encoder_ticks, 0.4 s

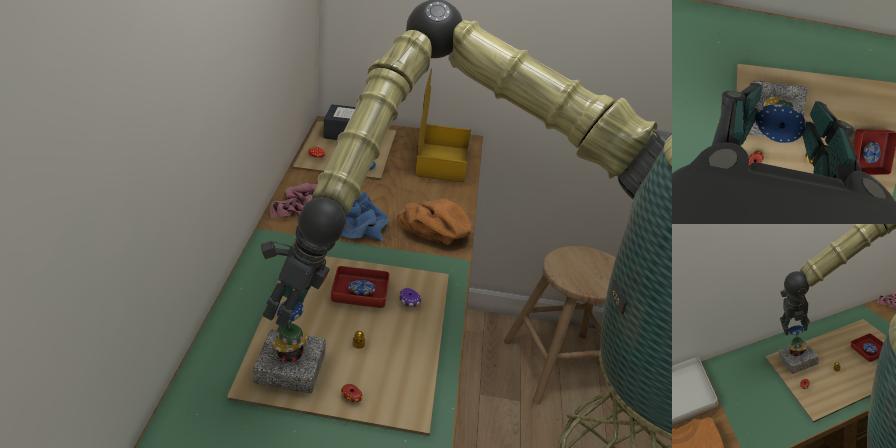R joints 115 36 48 110 79 60 97, 763 -178 181, 30 -12 -95, -38 -93 0, 64. Torso joints 710. Camera 695 935 1112, -2 -83 -55, -100 0 3
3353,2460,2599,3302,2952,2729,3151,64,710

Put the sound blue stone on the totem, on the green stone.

3346,2457,2597,3299,2946,2724,3155,54,710
